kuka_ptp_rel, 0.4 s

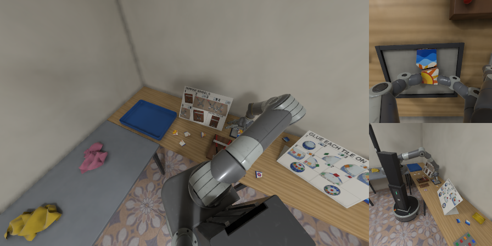R joints 80 65 25 80 -49 49 -88, 339 -568 28, -1 -1 -100, 83 56 -2, 31, tips 0 -30 158, 30 120 160, 0 25 160, -30 120 161. Torso joints 861. Base. Head -25 53. Camera 7 125 923, 55 -26 -79, -42 -91 0

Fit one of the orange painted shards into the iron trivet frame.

PTP_REL {A1 -0.11, A2 0.56, A3 -0.21, A4 -0.23, A5 -0.02, A6 -0.44, A7 0.18}
GRIP(16.3)
